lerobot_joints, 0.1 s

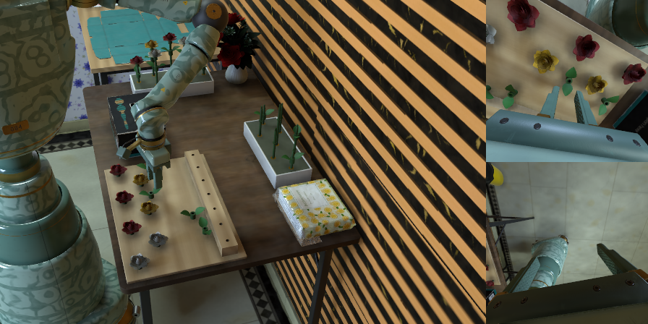R joints 64 67 -62 126 120 -118 95, 368 -298 283, 0 0 -100, 0 -100 0, 110. L joints 67 61 -113 120 70 -70 -1, 284 282 67, -1 0 -100, -100 6 2, 30. Torso joints 399. Base. Camera 1339 -184 1040, -64 45 -62, 55 83 4
{"right_j1.pos": 63.7, "right_j2.pos": 66.7, "right_j3.pos": -62.3, "right_j4.pos": 125.6, "right_j5.pos": 119.9, "right_j6.pos": -118.4, "right_j7.pos": 95.4, "right_grip.pos": 100, "left_j1.pos": 66.9, "left_j2.pos": 61.2, "left_j3.pos": -113.1, "left_j4.pos": 120.0, "left_j5.pos": 70.1, "left_j6.pos": -70.1, "left_j7.pos": -1.3, "left_grip.pos": 28, "t1.pos": 399.2, "forward.pos": 0.0, "left.pos": 0.0, "turn_left.pos": 0.0}

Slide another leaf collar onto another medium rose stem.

{"right_j1.pos": 63.6, "right_j2.pos": 66.7, "right_j3.pos": -62.2, "right_j4.pos": 125.5, "right_j5.pos": 119.9, "right_j6.pos": -118.4, "right_j7.pos": 95.3, "right_grip.pos": 100, "left_j1.pos": 66.5, "left_j2.pos": 60.5, "left_j3.pos": -113.1, "left_j4.pos": 120.0, "left_j5.pos": 69.6, "left_j6.pos": -70.1, "left_j7.pos": -1.1, "left_grip.pos": 28, "t1.pos": 399.2, "forward.pos": 0.0, "left.pos": 0.0, "turn_left.pos": 0.0}
